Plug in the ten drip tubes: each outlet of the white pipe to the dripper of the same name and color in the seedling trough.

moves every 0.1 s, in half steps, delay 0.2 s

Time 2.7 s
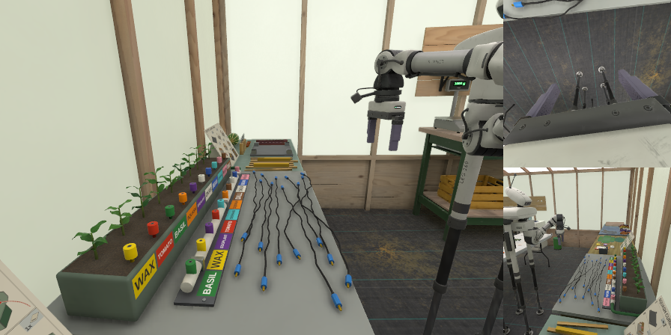C516 R595540432500600500493500600110e633497352

hold
R500496500
R500482500e500482500
R500466500e500464500
R500450500e500452500
R500444500e501452502
R500448500e501454502
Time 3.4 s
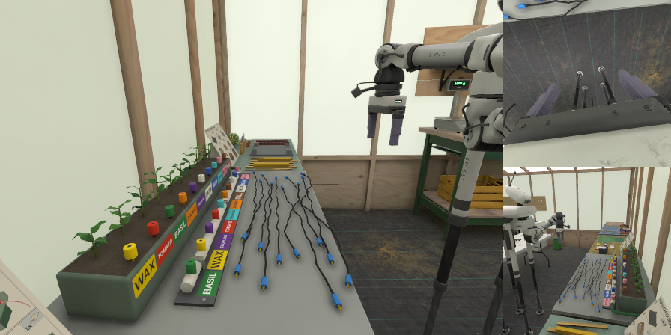C516 R595534432500600500493500600110e633491352

R500456500e500458500
R500460500e500458500
R500460500e500458500
R500464500e499460498
R500474500e499466498
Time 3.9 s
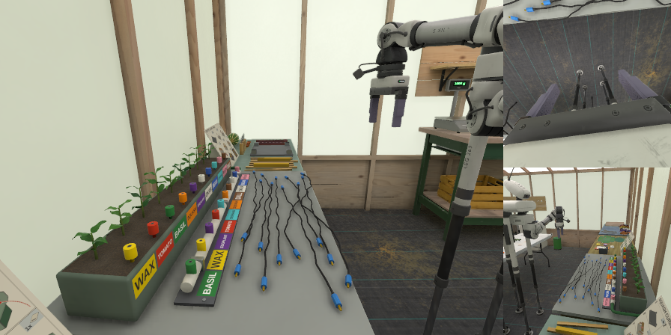C516 R595523432500600500493500600110e633481353

hold
hold
hold
hold
hold
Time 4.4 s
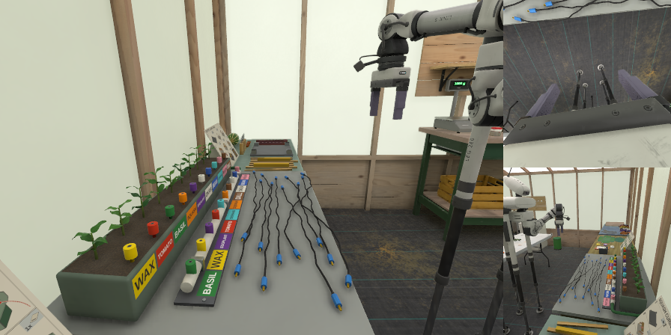C516 R595519432500600500493500600110e633475352

B501499500
R500500500 B506495498
B514488495
B522480491
B530473488
B536467486
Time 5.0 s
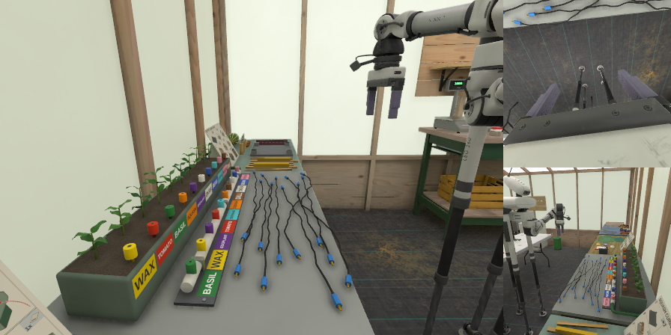C516 R590518437500600500495500600110e627475358

B542463485
B545460483
B547458482
B548457482
B547457483
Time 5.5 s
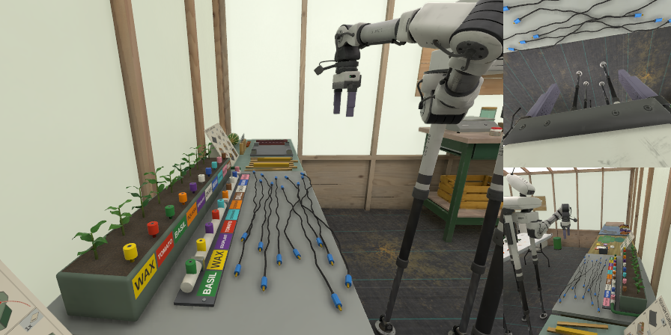C516 R571519460500600500500500600110e607475376

B545459483
B540463484
B535469486
B529475489
B522481492
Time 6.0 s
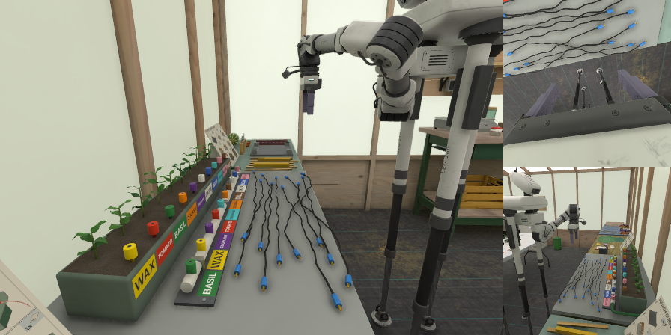C516 R547519492500600500506500600110e576475408

B513488495
B505495498
hold
hold
hold
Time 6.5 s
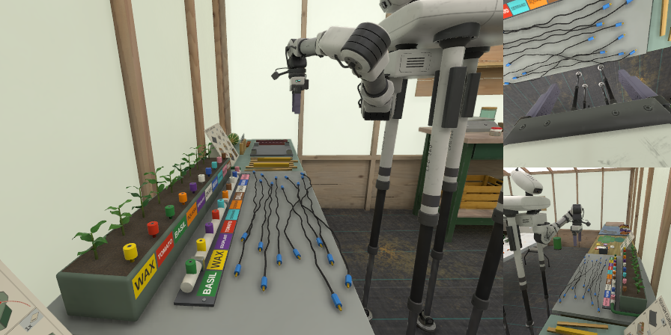C516 R542519501500600500508500600110e568475416

hold
hold
hold
hold
R501502502502500499500
R503504507505498496500
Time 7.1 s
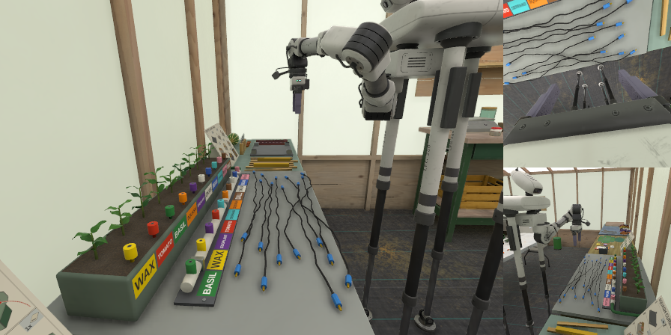C516 R542518500500600500508500600110e569475416

R506508515508494493500e502498499
R508510522514490491500e506498498
R511512530519488487500e505502496
R512512538523484483500e505506492
R510512545528480479500e506504493
